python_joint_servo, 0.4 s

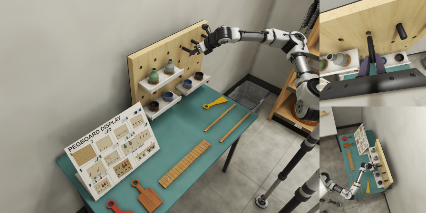R joints 70 106 -78 105 71 -71 -121, 842 -165 1145, 68 -20 -71, -29 -96 0, 17. Torso joints 665. Base. Camera 481 894 1801, 34 -63 -70, -88 -48 1
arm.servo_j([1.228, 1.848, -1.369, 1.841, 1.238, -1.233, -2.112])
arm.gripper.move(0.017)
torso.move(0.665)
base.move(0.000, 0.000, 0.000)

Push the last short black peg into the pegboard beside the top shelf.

arm.servo_j([1.206, 1.844, -1.376, 1.804, 1.235, -1.228, -2.128])
arm.gripper.move(0.000)
